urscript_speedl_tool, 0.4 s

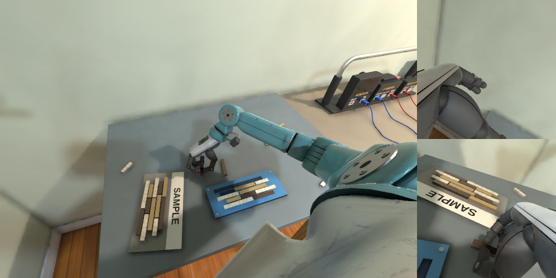R -23 541 385, 5 93 -36, -100 5 0, 1, tips 17 35 106, 19 57 108, 6 44 64. L -341 -25 169, 49 50 71, 85 -11 -51, 96, tips 15 12 123, 21 -106 124, 4 -106 125. Base. Head -41 44. Camera 1429, 0 70 71, 100 0 0

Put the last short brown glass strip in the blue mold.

speedl(in_tool([0.034, -0.045, 0.000, -0.16, 0.02, 0.66]), a=5) # right
rq_move(255) # right
set_thumb([0.000, 0.000, 0.000]) # right
set_index([0.000, 0.000, 0.000]) # right
set_middle([0.000, 0.003, -0.001]) # right
speedl(in_tool([0.000, 0.000, 0.000, 0.00, 0.00, 0.00]), a=5) # left
rq_move(0) # left
set_thumb([0.000, 0.000, 0.000]) # left
set_index([0.000, 0.000, 0.000]) # left
set_middle([0.000, 0.000, 0.000]) # left
set_base([0.000, 0.000, 0.000])
set_head([0.00, 0.00])
